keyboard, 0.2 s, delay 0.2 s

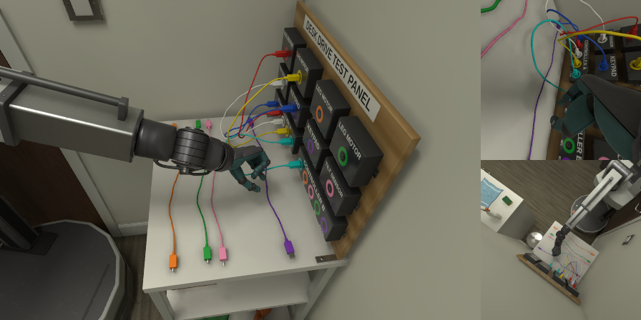R 61 559 461, 58 77 -26, 40 1 92, 10, tips 15 27 122, 15 68 123, 6 36 87, -9 32 78, -18 33 70. Base. Camera 644, 2 72 69, 100 -2 0

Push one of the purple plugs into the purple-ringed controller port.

> s2 B 13 -34 0.1
